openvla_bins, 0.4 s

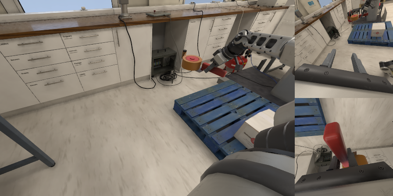R 338 -158 695, -30 39 87, -80 40 -45, 22. L -354 -10 251, 52 -18 83, 59 78 -20, 50. Base. Head -34 41. Camera 427, 0 -75 -66

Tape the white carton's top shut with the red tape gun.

128 128 128 128 128 128 0 128 128 128 128 128 128 115 36 130 118 128 128
